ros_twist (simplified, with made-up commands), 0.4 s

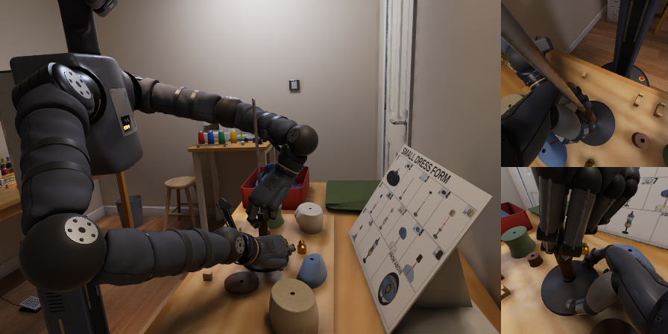R 444 -107 834, -5 67 -74, 98 18 9, 71, tips 20 3 124, 24 88 125, 8 89 125, -10 40 65, -21 39 58. L 440 -79 930, -7 39 -92, 78 59 19, 24, tips 15 -26 124, 24 -64 125, 6 -66 125, -10 -43 56, -22 -42 51. Base. Camera 394 -878 1270, 3 97 -25, 100 -5 -8

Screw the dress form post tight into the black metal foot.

right_twist: {linear: {x: 0.000, y: 0.000, z: 0.000}, angular: {x: 0.00, y: 0.00, z: 0.00}}
right_gripper: {position: 0.068}
right_thumb: {thumb_x: 0.000, thumb_y: 0.000, thumb_z: 0.000}
right_index: {index_x: 0.000, index_y: 0.000, index_z: 0.000}
right_middle: {middle_x: 0.000, middle_y: 0.000, middle_z: 0.000}
right_ring: {ring_x: 0.000, ring_y: 0.000, ring_z: 0.000}
right_little: {little_x: 0.000, little_y: 0.000, little_z: 0.000}
left_twist: {linear: {x: 0.001, y: 0.001, z: 0.001}, angular: {x: 0.00, y: 0.00, z: 0.15}}
left_gripper: {position: 0.029}
left_thumb: {thumb_x: 0.000, thumb_y: 0.000, thumb_z: 0.000}
left_index: {index_x: 0.000, index_y: -0.009, index_z: 0.000}
left_middle: {middle_x: 0.000, middle_y: 0.000, middle_z: 0.000}
left_ring: {ring_x: 0.000, ring_y: 0.006, ring_z: 0.016}
left_little: {little_x: -0.001, little_y: 0.002, little_z: 0.010}
cmd_vel: {linear: {x: 0.000, y: 0.000}, angular: {z: 0.000}}
